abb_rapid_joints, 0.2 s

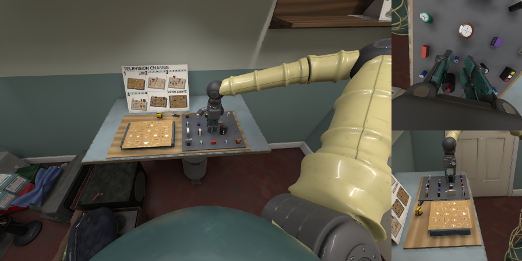R joints 131 62 37 122 -82 -68 -20, 602 -355 69, 0 0 -100, 94 -35 0, 30. Torso joints 577. Camera 123 -35 627, 63 -29 -72, -42 -91 0
MoveAbsJ [131.2,62.4,37.1,122.1,-82.0,-68.2,-19.7], vmax, fine, tool0;
g_MoveTo 30.0;
Set_torso [577.3];

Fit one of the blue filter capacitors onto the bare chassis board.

MoveAbsJ [129.5,61.7,36.3,121.9,-83.3,-66.1,-19.0], vmax, fine, tool0;
g_MoveTo 27.0;
